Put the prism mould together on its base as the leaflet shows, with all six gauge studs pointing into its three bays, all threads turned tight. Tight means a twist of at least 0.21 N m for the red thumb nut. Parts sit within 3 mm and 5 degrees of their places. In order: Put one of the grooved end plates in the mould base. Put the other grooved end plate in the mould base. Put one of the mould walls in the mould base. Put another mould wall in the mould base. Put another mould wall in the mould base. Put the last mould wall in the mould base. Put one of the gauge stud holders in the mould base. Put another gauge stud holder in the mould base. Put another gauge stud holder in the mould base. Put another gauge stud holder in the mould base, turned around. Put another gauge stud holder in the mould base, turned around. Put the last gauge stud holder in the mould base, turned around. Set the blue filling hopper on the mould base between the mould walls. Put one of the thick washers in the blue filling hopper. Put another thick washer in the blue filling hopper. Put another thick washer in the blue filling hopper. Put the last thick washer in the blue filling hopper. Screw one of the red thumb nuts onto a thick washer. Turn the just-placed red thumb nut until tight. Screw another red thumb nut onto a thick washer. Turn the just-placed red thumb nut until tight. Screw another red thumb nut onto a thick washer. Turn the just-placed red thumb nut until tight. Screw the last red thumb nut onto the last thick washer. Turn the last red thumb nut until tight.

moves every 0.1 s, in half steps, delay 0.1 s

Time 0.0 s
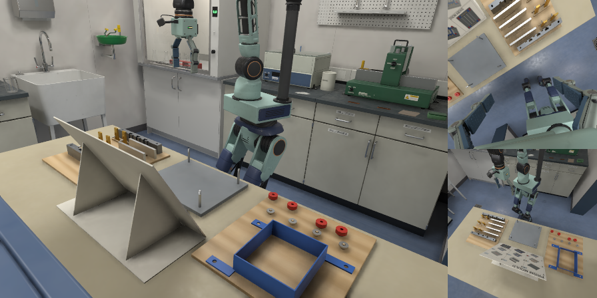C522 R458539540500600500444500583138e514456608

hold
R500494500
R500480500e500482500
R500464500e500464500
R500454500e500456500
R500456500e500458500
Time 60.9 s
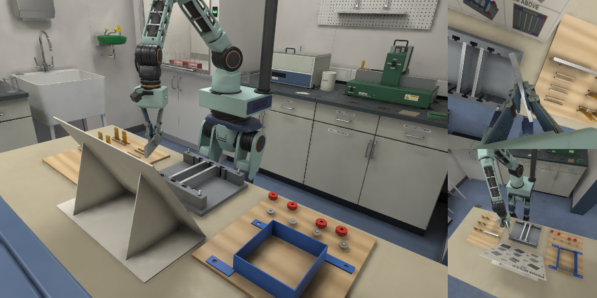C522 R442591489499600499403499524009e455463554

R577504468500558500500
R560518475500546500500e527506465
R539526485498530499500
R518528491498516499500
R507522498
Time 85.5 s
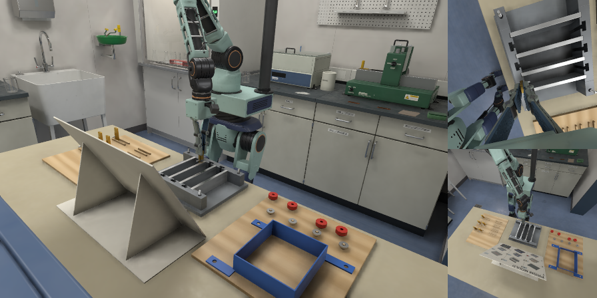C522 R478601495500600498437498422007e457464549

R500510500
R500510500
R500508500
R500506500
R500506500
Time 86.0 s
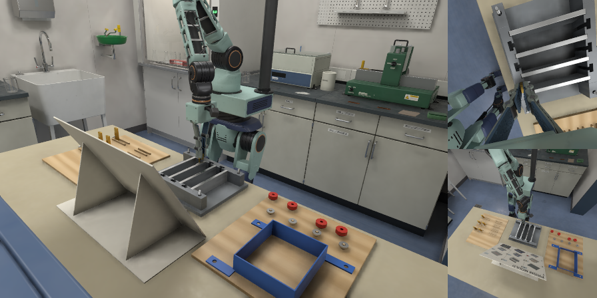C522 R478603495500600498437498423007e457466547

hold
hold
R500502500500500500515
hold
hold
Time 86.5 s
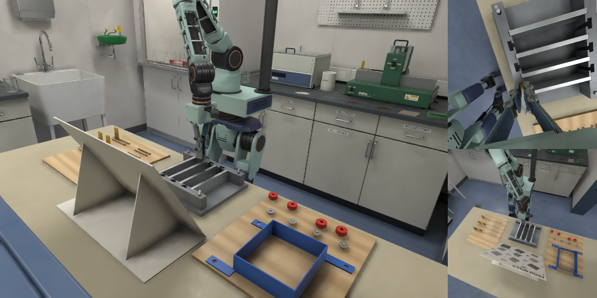C522 R478604495499600498437498422013e457466547

hold
hold
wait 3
R500480500
R493458502
R461450515
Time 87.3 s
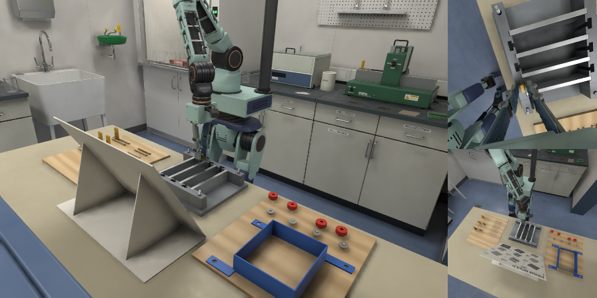C522 R478601495499600498437498422022e458463550

R429456529
R402474538501500498500e462490567
R386492542e453502562
R380502543e457508558
R379502547e461510556
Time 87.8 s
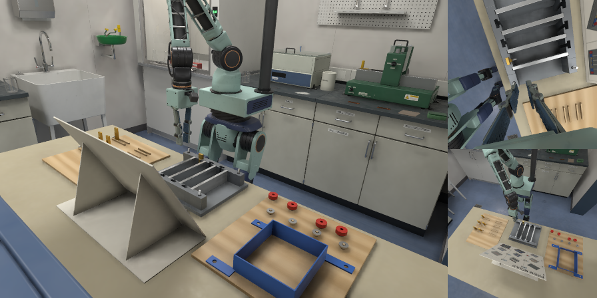C522 R454593504500600498437499422022e448461568

R379500547e462512554
R383500545e464516548
R382500544e464520546
R380500545e464524543
R380502545e464526540
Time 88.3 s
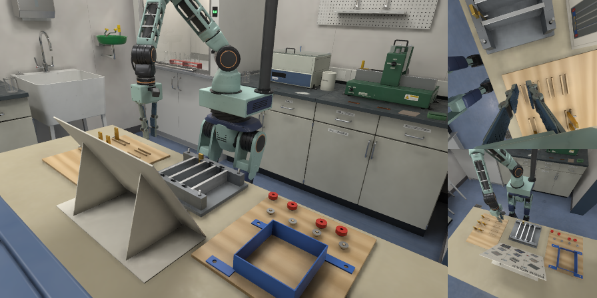C522 R421593517500600498437499422022e437466583

R380502545e463530537
R384500544502502501500e466534534
R391500542
R407504536
R430508527
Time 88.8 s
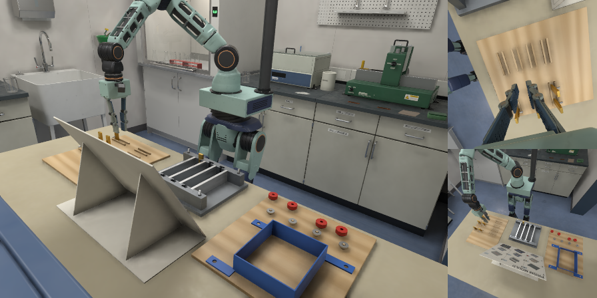C522 R390593529501600499436500423022e428476592

R452512517
R468514510
R485514506
R496512502
R498504499
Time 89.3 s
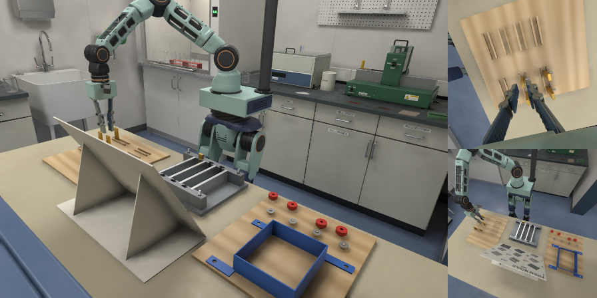C522 R380597533500600499436500423022e424480592

hold
R500500500
hold
hold
hold
R500514500
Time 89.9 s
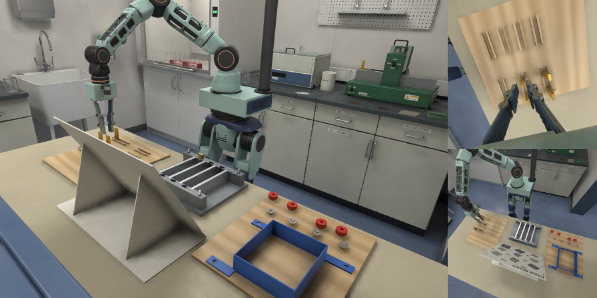C522 R380597533500600499436499423022e425480592

R500528500500498500500
R500530500
R502524501
R500516500
R500510500
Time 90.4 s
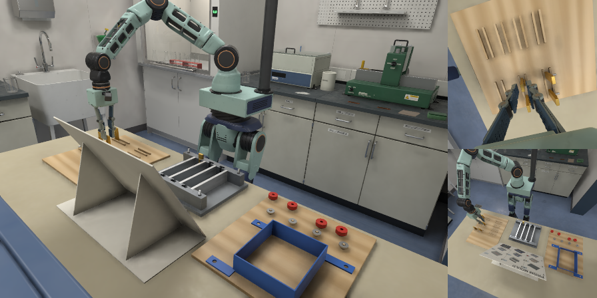C522 R380604533500600499437499422022e422483591

R500506500
hold
hold
hold
R500500500500500500478
hold
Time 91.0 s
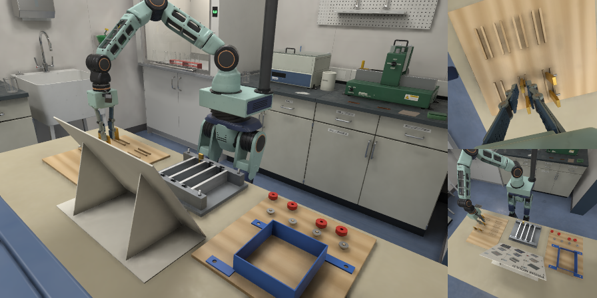C522 R380604533500600499437499422021e422483591

hold
hold
hold
hold
R500488500
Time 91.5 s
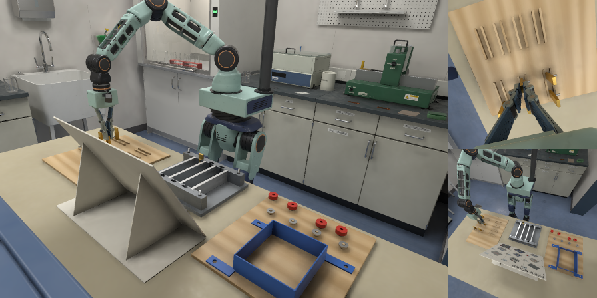C522 R380604533500600499437499422007e422483591

R500468500
R500448500
R500434500e521470515
R510428498e525466513
R525428489e532462506
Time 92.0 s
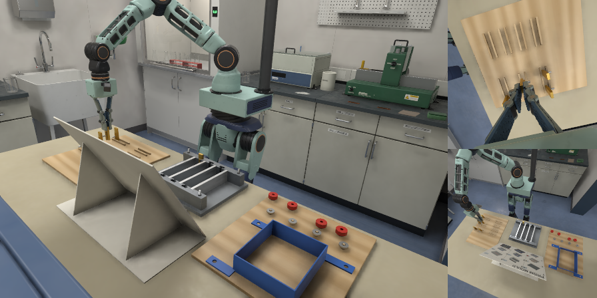C522 R380590533500600499437499422007e427476593

R553446474e535458496
R590474458e537458481
R613492447e539460470
R622498446e538466464
R619498446e535472464
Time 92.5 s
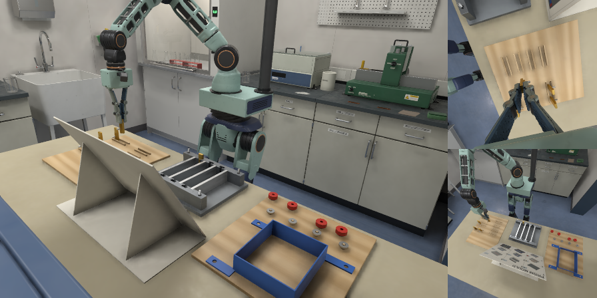C522 R405583521499600499437499422007e438465588

R619500446e534476460
R622500446e533478457
R619498446e533482455
R619498446e532488453
R620500445e530492449
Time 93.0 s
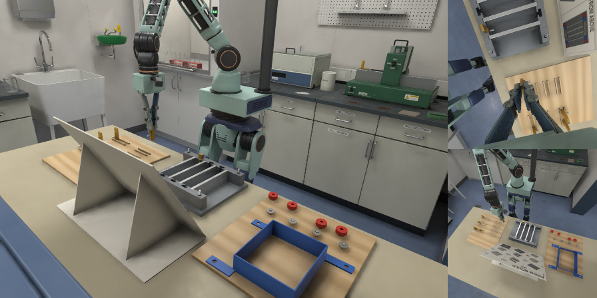C522 R442583505499600500437499422007e448459575

R619500446e530496446
R619500446e531498445
R618500448e531502442
R619498446e530508439
R619498446e532512438
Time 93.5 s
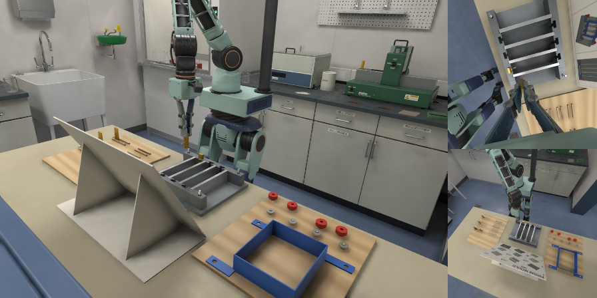C522 R475583489499600500437499422007e457459559

R616500446e536514436
R603508453e533518439
R581518463e525522445
R551528477e515522458
R523532488e506518471
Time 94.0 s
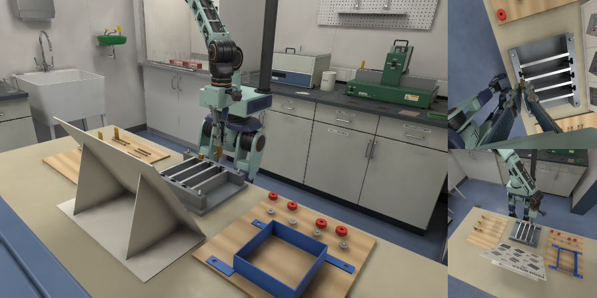C522 R497587480500600500437500423007e465465543

R508528496e499514483
R502518501
R499510502
hold
hold
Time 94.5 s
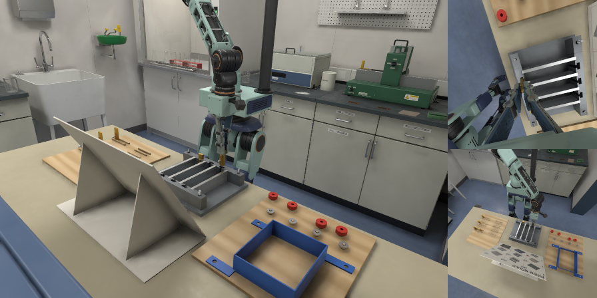C522 R497592479500600499437499422007e465467540

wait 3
R500502500
R501504498
R501508498
R500510500
R499510502
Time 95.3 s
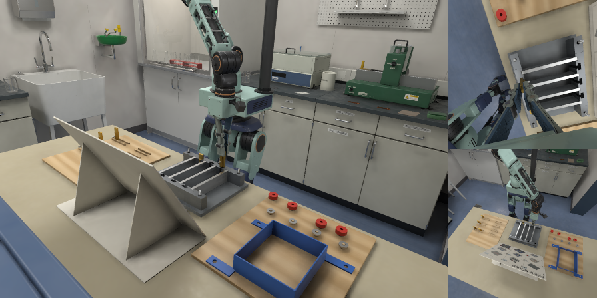C522 R498593479500600499437499422007e465468539

R500510500
R500510500
R500512500
R500510500
R500510500
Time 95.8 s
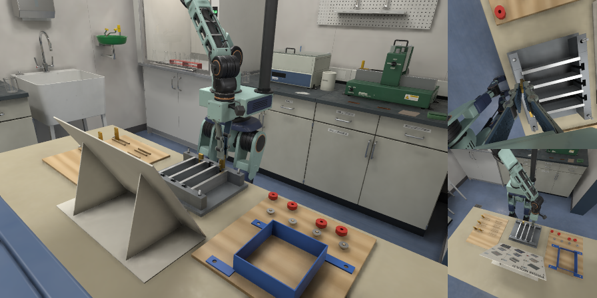C522 R498597479500600499437499422007e465469537

R500510500
R500510500
R500510500
R500510500
R500510500
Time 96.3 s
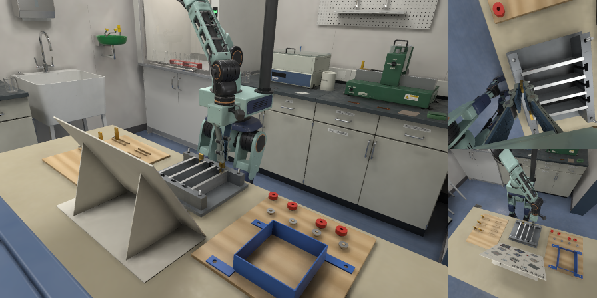C522 R497599479500600499437499422007e465470536

R500510500
R500512500
R500512500
R500510500
R500508500
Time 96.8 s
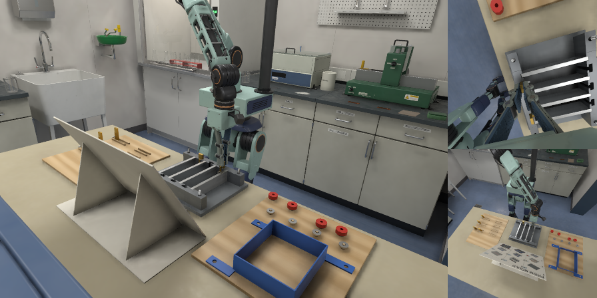C522 R497603479500600499437499422007e465472534

R500506500
R500504500
R500502500
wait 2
R500502500500502500515
hold
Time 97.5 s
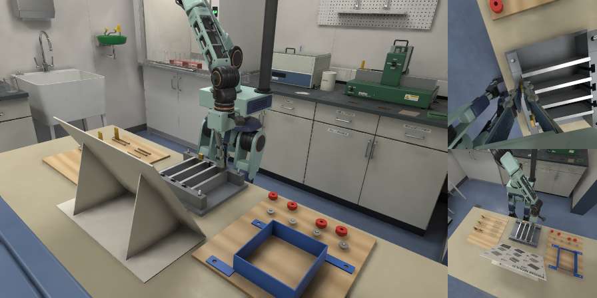C522 R498604479500600499436499423008e465472533

hold
hold
hold
hold
R500478500
R493458502
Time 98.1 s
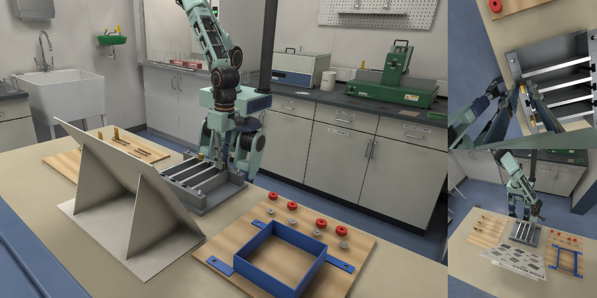C522 R498602479500600499436499423022e465471534

R461450512
R424456522
R398474531e450482562
R382492537
R375500536
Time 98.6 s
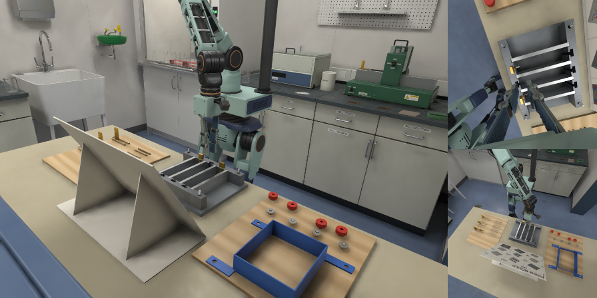C522 R480593484500600499436499423022e456465549

R375502536
R375502536
R377500537
R377500537e455514551
R377500537
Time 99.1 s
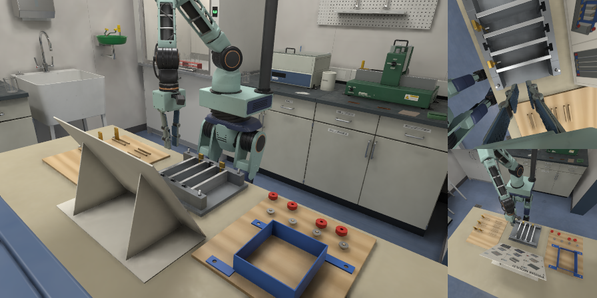C522 R445593495501600499436499423022e443467564

R377500537
R380500537
R378502536
R377502537
R378500536e460534535
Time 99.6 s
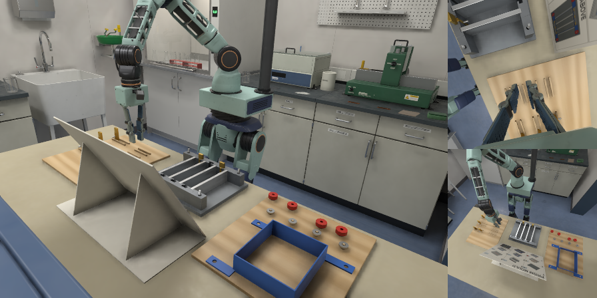C522 R408593506501600499436500423022e432474575

R378500536
R381502536
R385502534500498503500
R405504529
R427506522
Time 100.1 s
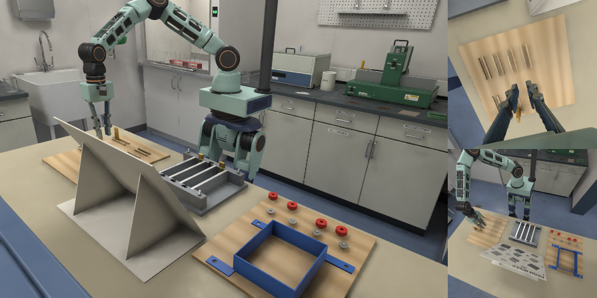C522 R376593516501600499437500422022e422485581

R450510513
R467514508
R483516504
R493512502
R498506499
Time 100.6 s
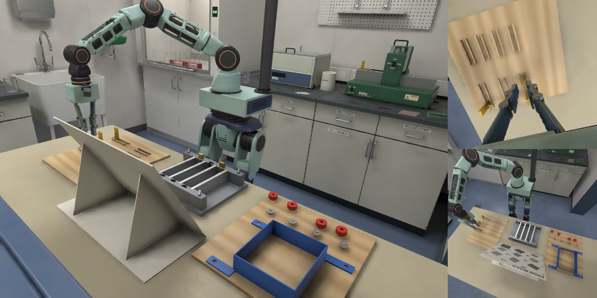C522 R368597519500600499437499422022e419491581

hold
hold
hold
hold
R500514500
R501528498
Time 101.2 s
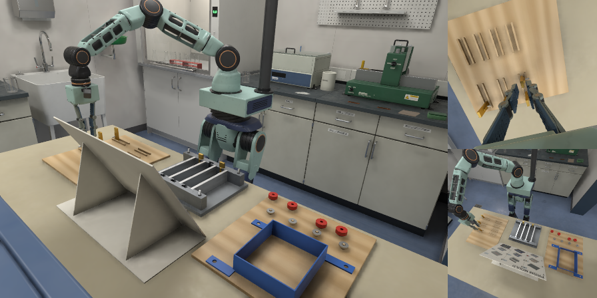C522 R368597518499600499437499422022e419491580

R501532498
R500524500e492516501
R500518500
R500512500
hold
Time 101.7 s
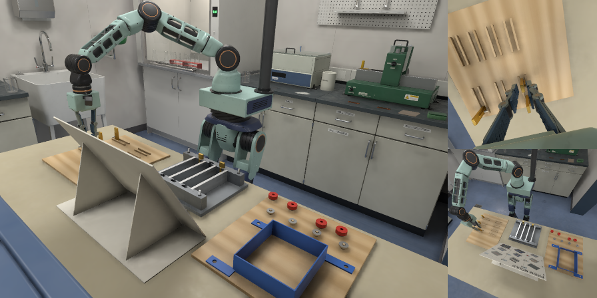C522 R368604518500600499437499422022e417495580

R500500500
hold
hold
R500500500500500500478
hold
hold
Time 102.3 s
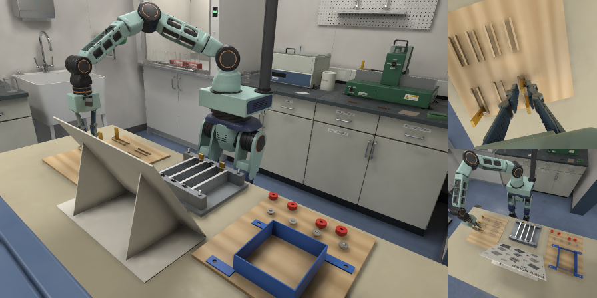C522 R368604518500600499437499422012e417495580

hold
hold
hold
R500496500
R500478500
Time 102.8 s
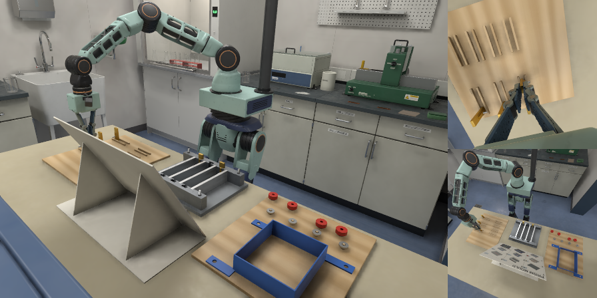C522 R368604518500600499437499422007e417495580

R500458500
R500442500
R503434500
R514430496
R531434492
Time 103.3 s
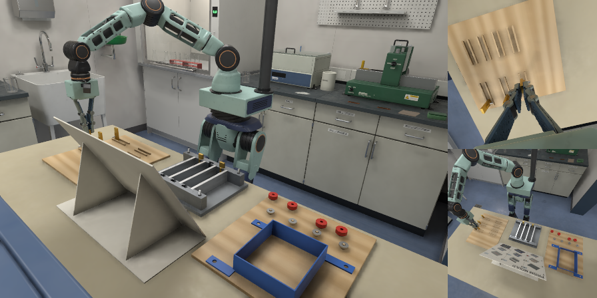C522 R369589518499600499437499422007e421486581

R570456483
R604480473e536450501
R622494467e538452495
R624498468e539456488
R626500468e540460484
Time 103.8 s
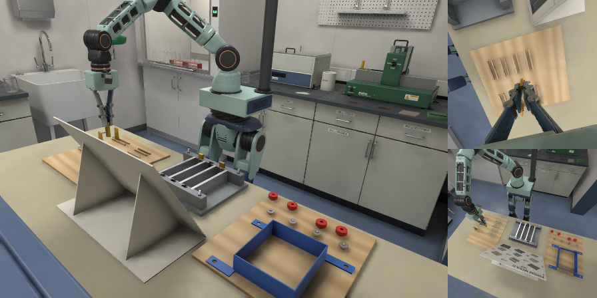C522 R396583511499600499437499422007e432472581

R626500468
R625498470
R624498468
R625498467
R624500468501502498500
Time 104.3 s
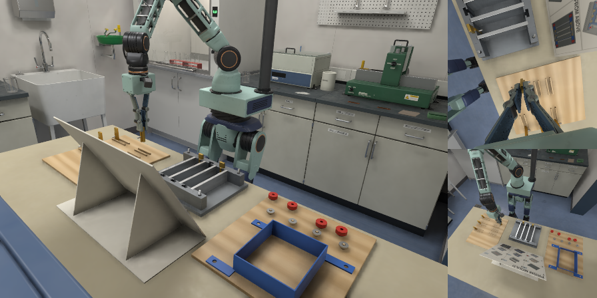C522 R434583501499600499437499423007e444462573

R624500468e534486463
R625500467
R622498467
R622498470
R622500470
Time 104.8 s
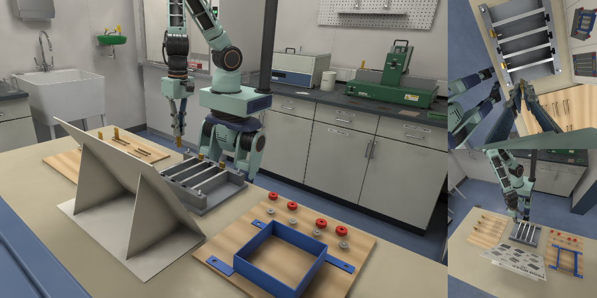C522 R466583493499600500436499423007e455459561

R614502471
R590514477
R564526483
R535534490
R514532496
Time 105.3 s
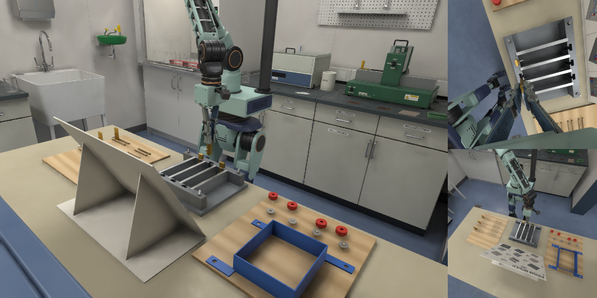C522 R488588487499600500436500423007e462461549

R503522500
R499514502
hold
hold
hold
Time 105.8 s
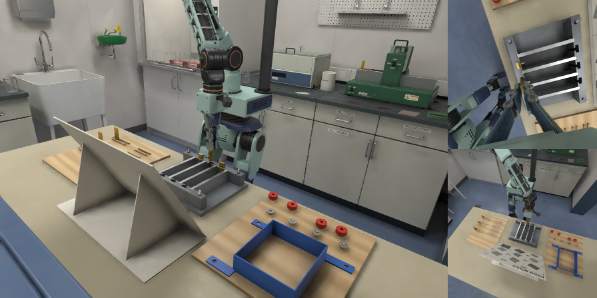C522 R488591487500600500436500423007e462463547

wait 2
R501502498
R501504498498500499500e491506498
R500508500
R499510502
R502510501
R500510500
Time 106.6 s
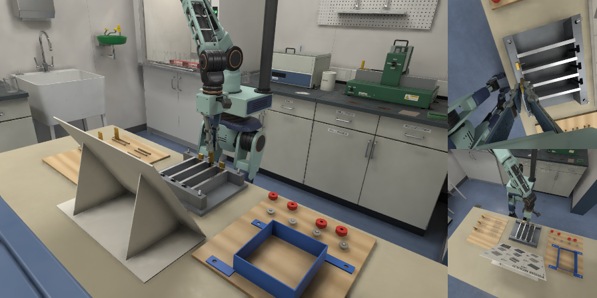C522 R488594487500600499436500423007e461464546

R500510500
R500512500
R500510500
R500510500
R500510500
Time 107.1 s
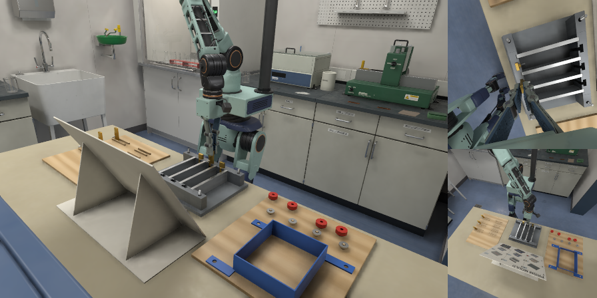C522 R488596487500600499436499423007e461466544

R500510500
R500510500
R500510500
R500510500
R500510500
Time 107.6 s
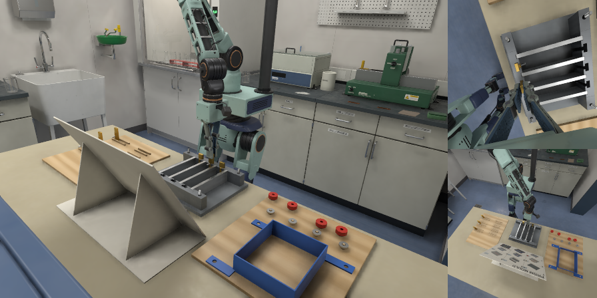C522 R488600487500600499436499423007e460467542

R500512500
R500512500
R500510500
R500508500
R500506500
